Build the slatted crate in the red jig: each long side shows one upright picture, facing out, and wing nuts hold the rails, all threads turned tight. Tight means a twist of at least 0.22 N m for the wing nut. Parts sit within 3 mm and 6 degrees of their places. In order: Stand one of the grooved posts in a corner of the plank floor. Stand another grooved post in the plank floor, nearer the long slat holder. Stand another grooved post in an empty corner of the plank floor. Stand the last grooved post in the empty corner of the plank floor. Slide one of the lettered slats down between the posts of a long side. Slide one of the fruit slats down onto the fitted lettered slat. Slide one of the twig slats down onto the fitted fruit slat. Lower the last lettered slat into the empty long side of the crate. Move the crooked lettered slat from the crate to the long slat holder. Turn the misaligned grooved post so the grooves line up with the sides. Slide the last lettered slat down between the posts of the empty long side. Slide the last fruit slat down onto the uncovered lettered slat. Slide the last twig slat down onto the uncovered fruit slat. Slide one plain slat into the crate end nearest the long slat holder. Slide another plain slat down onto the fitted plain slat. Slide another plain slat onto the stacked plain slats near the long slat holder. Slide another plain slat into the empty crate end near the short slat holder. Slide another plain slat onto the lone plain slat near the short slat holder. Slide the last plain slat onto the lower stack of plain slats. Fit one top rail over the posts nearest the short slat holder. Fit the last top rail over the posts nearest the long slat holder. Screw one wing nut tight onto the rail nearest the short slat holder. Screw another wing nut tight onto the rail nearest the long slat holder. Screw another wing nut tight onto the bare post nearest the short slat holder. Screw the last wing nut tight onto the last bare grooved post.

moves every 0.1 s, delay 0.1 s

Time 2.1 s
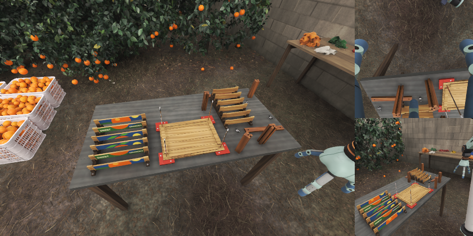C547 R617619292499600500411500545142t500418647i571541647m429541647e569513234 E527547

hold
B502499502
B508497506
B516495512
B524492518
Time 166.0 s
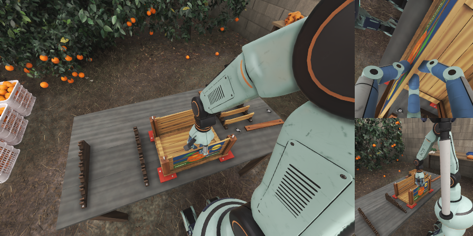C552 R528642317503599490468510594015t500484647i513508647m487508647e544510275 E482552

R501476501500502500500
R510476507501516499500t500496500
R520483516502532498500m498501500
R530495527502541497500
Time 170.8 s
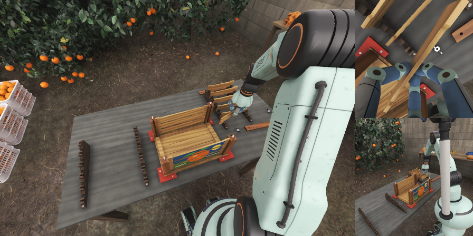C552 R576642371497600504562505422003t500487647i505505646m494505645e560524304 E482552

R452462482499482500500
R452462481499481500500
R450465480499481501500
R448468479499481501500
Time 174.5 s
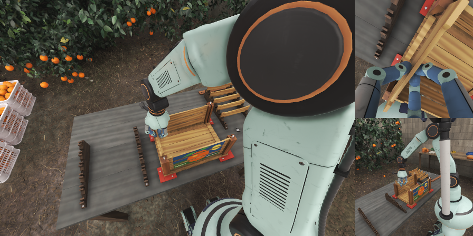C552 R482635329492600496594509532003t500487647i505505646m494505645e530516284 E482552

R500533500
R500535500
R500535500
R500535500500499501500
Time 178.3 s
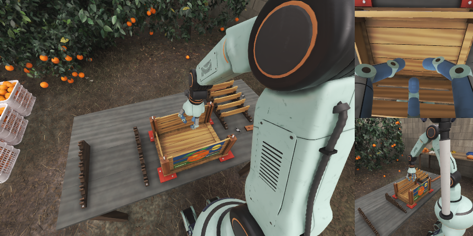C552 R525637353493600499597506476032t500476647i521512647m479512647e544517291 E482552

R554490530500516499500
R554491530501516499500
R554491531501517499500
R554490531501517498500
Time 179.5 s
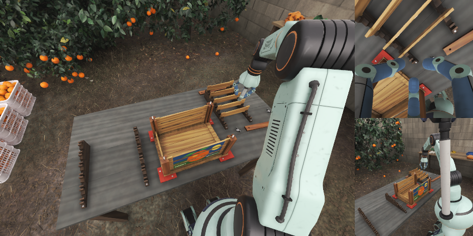C552 R589632390496600503554505416032t500476647i521512647m479512647e567533313 E482552

R504549504502515499500
R499539500502509499500
R499525499501504500500
R499512500
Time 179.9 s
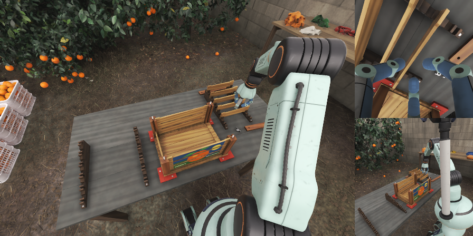C552 R594652393497600505533506406032t500476647i521512647m479512647e571542321 E482552

hold
R500500500
hold
R500501500t500505500i496497500m505497500
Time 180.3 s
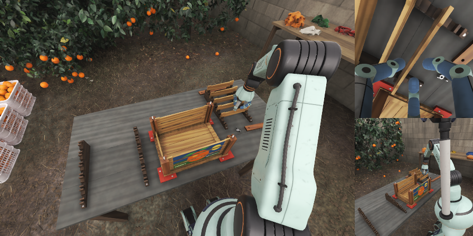C552 R594655393497600506532506406032t500476647i521512647m479512647e571544322 E482552

R500508499
R501514499500500499500t500505500i496498500
R501517499t500505500i495498500m505497500
R500517500t500505500i495498500m505497500
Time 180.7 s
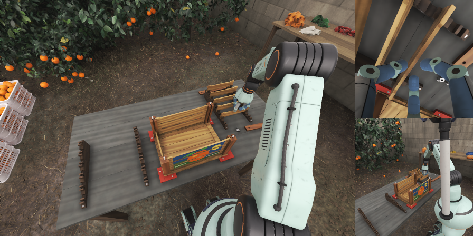C552 R594659393498600506532506406022t500481647i517510647m484509647e572545322 E482552

R500515500t500505500i495497500m505497500
R500512500t500505500i495497500m505497500
R500507499t500505500i495497500m505497500
Rt500500499i495497500m500500499
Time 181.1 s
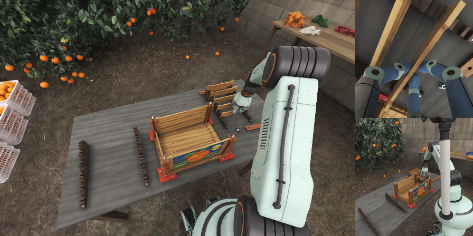C552 R594665392498600506532506406010t500486647i511507647m490507647e572549325 E482552

Rt500499499i495497499m499500499
Ri494496499
Ri494496499
Rt500505498i494496496m506496497
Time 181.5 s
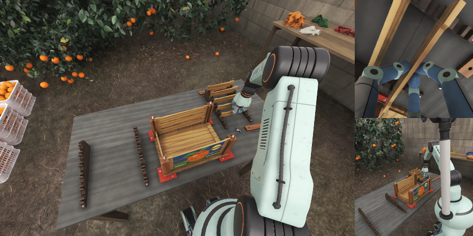C552 R594665392498600506532506406009t500484647i507505647m489507646e572549325 E482552

Rt500510496i490493492m512493494
Rt500514493i486490488m516491490
R500498500
R500487500
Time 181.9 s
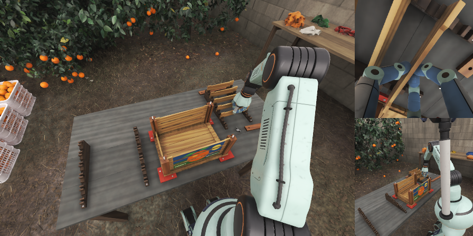C552 R594665392498600506532506406003t500486646i504504645m493505645e572549325 E482552

R497474499499497500500i487491491
R483466492499491500500
R468463484499485499500
R459462479500482499500
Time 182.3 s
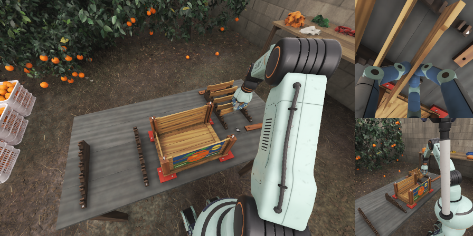C552 R589654390498600505541506409003t500487646i504504645m493505644e570542321 E482552

R454462477499481500500
R453464477499482500500
R453464477499482500500
R452464476499481500500
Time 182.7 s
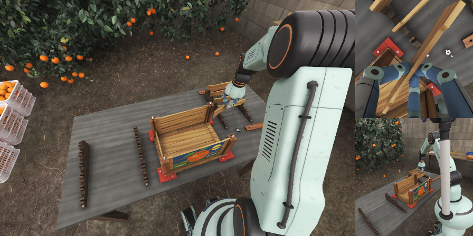C552 R570638380498600504564505423003t500487646i504504645m493505644e559528308 E482552

R452465475498481500500
R451468475498481501500
R450472474499481501500
R448475472499481501500
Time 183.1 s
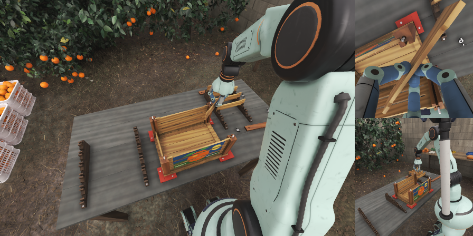C552 R549623369497600502583504445003t500487646i504504645m493505644e550518294 E482552

R446478471499481501500
R445483470499480501500
R445487469499480501500
R444492469499481501500
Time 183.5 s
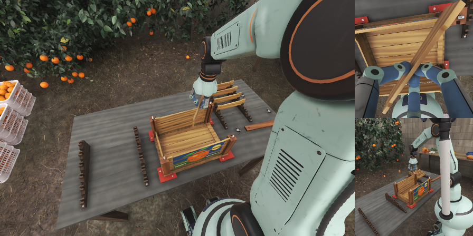C552 R526615356496600501596504471003t500487646i504504645m493505644e545512281 E482552

R444495468499481501500
R445498468499481501500
R445500467499481502500
R445502468499481502500
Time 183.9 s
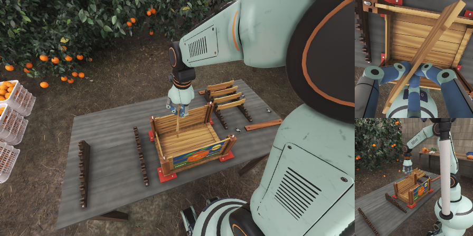C552 R500613340496600499600504502003t500487646i504504645m493505644e541510274 E482552

R447506469499481502500
R460517477499483502500
R475526486500485501500
R488527494500490501500
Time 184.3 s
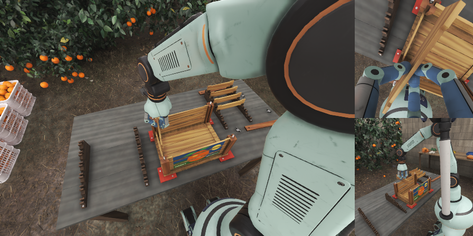C552 R484617331495600498597506525003t500487646i504504645m493505644e538511275 E482552

R496522498
R500518500
R501515500
R500509500
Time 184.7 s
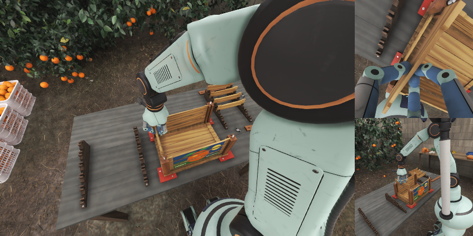C552 R482627330494600497595506531003t500487646i504504645m493505644e533513279 E482552

hold
hold
hold
R501501501500499501500
R501501501500498502500
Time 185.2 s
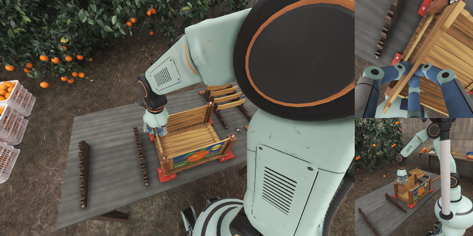C552 R482628330494600497595507531003t500487646i504504645m493505644e533514280 E482552

R501501501
hold
R500503500
R500506500
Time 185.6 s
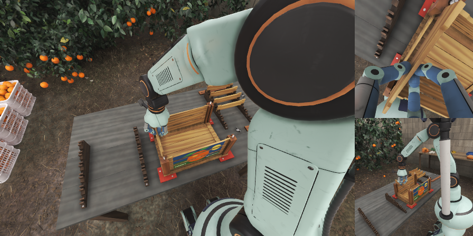C552 R482629330492600497594508533003t500487646i504504645m493505644e533514280 E482552

R500507500
R500506500
hold
R500501500
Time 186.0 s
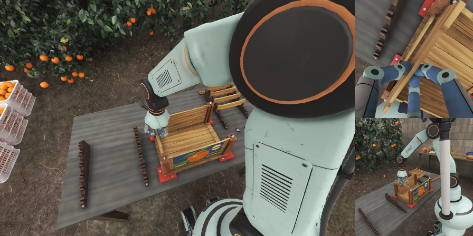C552 R482631330492600497594508533003t500487646i504504645m493505644e532514281 E482552

hold
hold
R500513500
R500526500
R500533500
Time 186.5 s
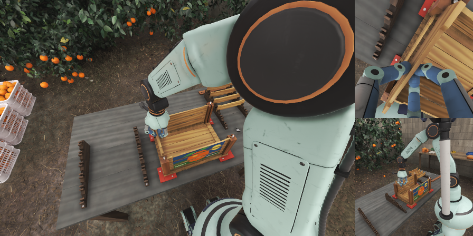C552 R482635330492600497594508533003t500487646i504504645m493505644e530516284 E482552

R500535500
R500533500
R500527500
R500520500
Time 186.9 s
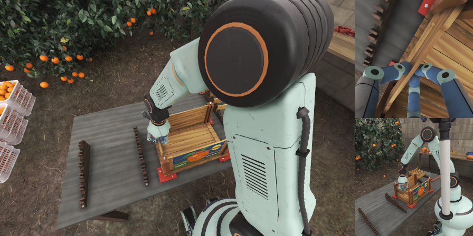C552 R482648330493600497594508533003t500487646i504504645m493505644e525520289 E482552

R500514500
R500507500
hold
hold
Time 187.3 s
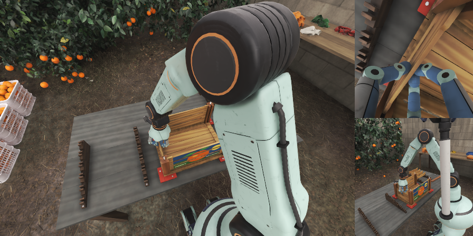C552 R482655330493600497594508533003t500487646i504504645m493505644e523523293 E482552

Rt500506497i493495495m506496496
Rt500501500i499500500m501500500
Rt500498500i502501500m498501500
Rt500496500i504502500m497502500
Rt500496500m496502500
Rt500497500m497501500
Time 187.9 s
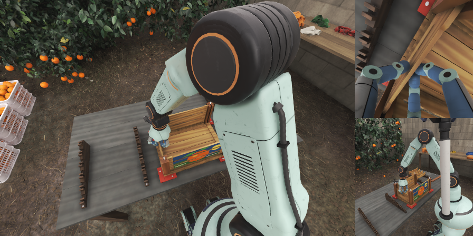C552 R482655330492600497594508533010t500483646i507506645m490507645e523523293 E482552

Rt500501500i504502500
Rt500501500i506503501m497501501
Ri506502501m497502501
Rt500499500i505501501m496502501
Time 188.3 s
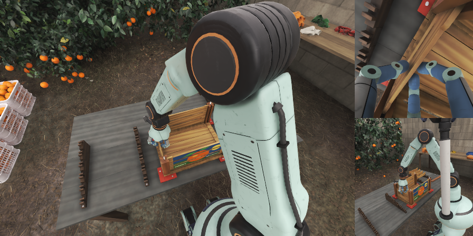C552 R482655330492600497594508533015t500483646i512508646m488507645e523523293 E482552

Rm497501501
hold
hold
R500487500t500494500i506503500m495503500
R503474501500501500500
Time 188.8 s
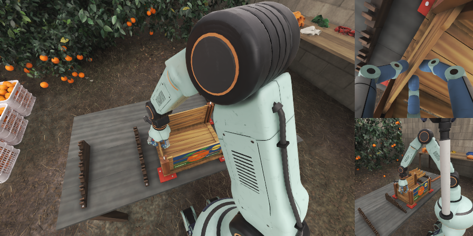C552 R482655330492600497594508533020t500482646i515509647m485509646e523523293 E482552

R514469508500507500500
R527472518500512500500
R540478528499515499500
R548484533499517499500
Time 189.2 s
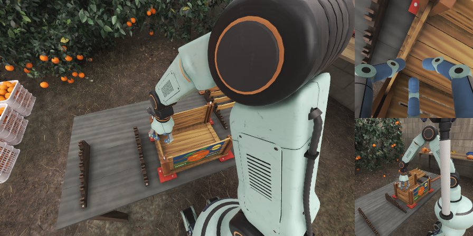C552 R490642335492600498597508521031t500476646i521512647m480512646e532517287 E482552

R551487535500517499500
R551487536500517499500
R551488535500516498500
R551488535500516498500
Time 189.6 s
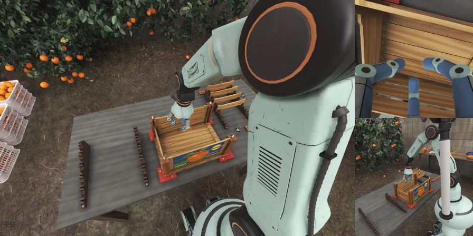C552 R509636349492600499600508499032t500476646i521512647m480512646e538516289 E482552

R551488535500517498500
R551488535500517499500
R551488535500516499500
R551487535501516499500
